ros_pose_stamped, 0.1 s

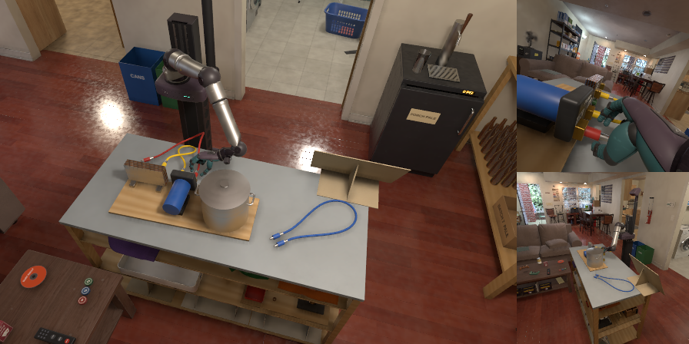R 525 275 74, 41 -40 -82, -2 -90 43, 36, tips 15 21 124, 24 72 125, 6 72 125, -10 41 61, -22 40 56. Base. Camera 1536 781 1325, -65 -13 -75, -24 97 4
pose: {position: {x: 0.5246, y: 0.2746, z: 0.0744}, orientation: {x: 0.953, y: 0.037, z: 0.204, w: 0.220}}
gripper: {position: 0.0360}
thumb: {thumb_x: 0.0147, thumb_y: 0.0207, thumb_z: 0.1237}
index: {index_x: 0.0237, index_y: 0.0715, index_z: 0.1252}
middle: {middle_x: 0.0062, middle_y: 0.0718, middle_z: 0.1251}
ring: {ring_x: -0.0099, ring_y: 0.0410, ring_z: 0.0614}
little: {little_x: -0.0216, little_y: 0.0399, little_z: 0.0556}
base: {forward: 0.0000, left: 0.0000, turn_left: 0.000}

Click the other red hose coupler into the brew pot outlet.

pose: {position: {x: 0.5072, y: 0.2847, z: 0.1092}, orientation: {x: 0.953, y: 0.037, z: 0.205, w: 0.220}}
gripper: {position: 0.0341}
thumb: {thumb_x: 0.0147, thumb_y: 0.0225, thumb_z: 0.1238}
index: {index_x: 0.0237, index_y: 0.0713, index_z: 0.1250}
middle: {middle_x: 0.0062, middle_y: 0.0725, middle_z: 0.1251}
ring: {ring_x: -0.0099, ring_y: 0.0412, ring_z: 0.0642}
little: {little_x: -0.0217, little_y: 0.0401, little_z: 0.0579}
base: {forward: 0.0001, left: 0.0001, turn_left: 0.000}
